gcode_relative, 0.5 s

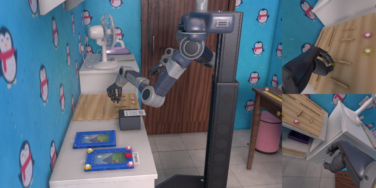R 282 -520 94, 0 0 -100, 100 -9 0, 31, tips 15 24 124, 24 70 126, 6 69 125, -10 40 66, -21 39 60. L 501 -129 66, 0 -1 -100, -80 60 0, 8, tips 16 -35 124, 24 -58 125, 6 -58 124, -10 -42 59, -22 -41 53. Base. Camera 186 1383 640, 10 -94 -33, -99 -10 0

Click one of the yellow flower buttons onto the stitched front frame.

T2 G91 G1 X45.3 Y118.4 Z0.1 A0.1 B-0.3 C-9.1 S0.0
T2 M100 (thumb) 0.1 -2.0 -0.6
T2 M100 (little) -0.5 -0.1 -1.2
